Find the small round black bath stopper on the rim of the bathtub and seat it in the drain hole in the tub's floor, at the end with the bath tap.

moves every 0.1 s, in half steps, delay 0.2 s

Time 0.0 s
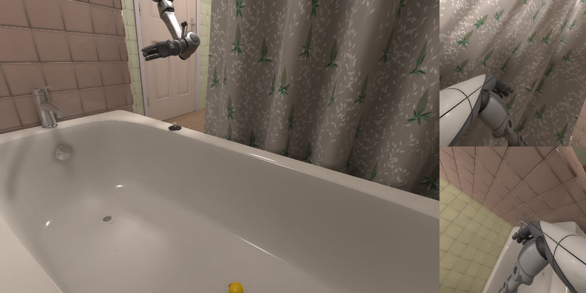C524 R437502494499514401403523505104t509490633i525612635m507613635r489613631e423434584 L568521469402518492500541591104t509510633i525388635m507387635r489387631e647468549

hold
Ri499500500m500498500
Ri497500500m499479498r500489501
Ri494500500m498453484r499455493
Ri493500499m500443458r499437468
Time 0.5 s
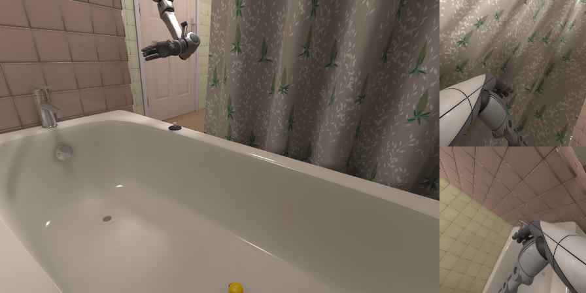C524 R437502494499514401403523505104t509490633i524612635m506611635r489613631e423434584 L568521469402518492500541591104t509510633i525388635m507387635r489387631e647468549

Rm501460455r500449443
Rm502484469r500478451
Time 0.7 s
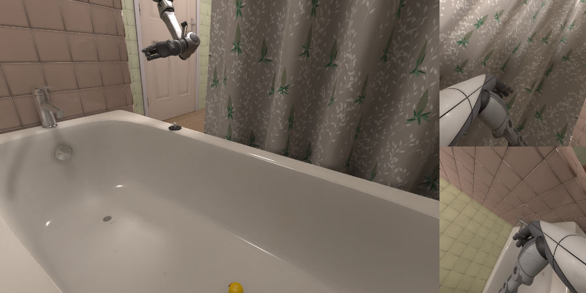C524 R437502494499514401403523505093t509490633i521612635m505587631r488594632e423434584 L568521469402518492500541591104t509510633i525388635m507387635r489387631e647468549

Rr501496478
Rm500499493r501500493
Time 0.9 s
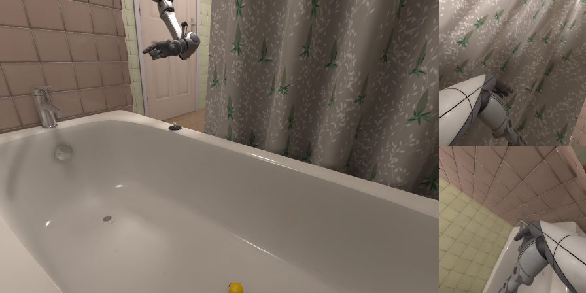C524 R437502494499514401403523505074t509490633i517612634m506548591r488544586e423434584 L568521469402518492500541591104t509510633i525388635m507387635r489387631e647468549

Rm500500495r501500497
hold
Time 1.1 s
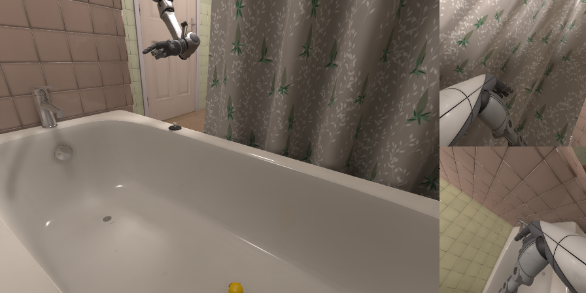C524 R437502494499514401403523505074t509490633i517612634m507547585r488543574e423434584 L568521469402518492500541591104t509510633i525388635m507387635r489387631e647468549

R500504500 L500506500
R500516500e500518500 L500518500e500518500
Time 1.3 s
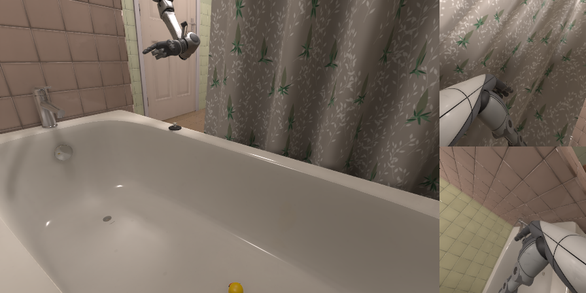C524 R437502494499514401403523505074t509490633i517612634m507547581r489543572e423434584 L568521469402518492500541591104t509510633i525388635m507387635r489387631e647468549

R502532500e500534500 L500532500e502534502
R502544500e500546500 L502544500e500544500
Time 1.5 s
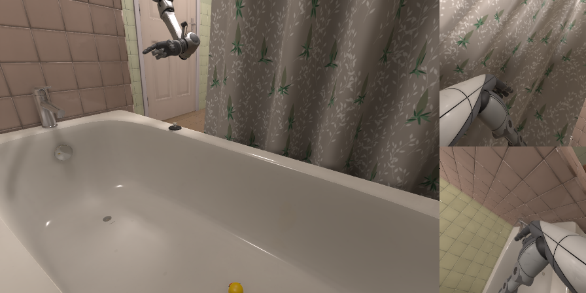C524 R437502494499514401403523505074t509490633i517612634m507547581r489543571e423434584 L568522469402518492500541591104t509510633i525388635m507387635r489387631e647468549

R500552500e504548499 L502552500e495546495
R500550500e502548498 L500550500e497544496
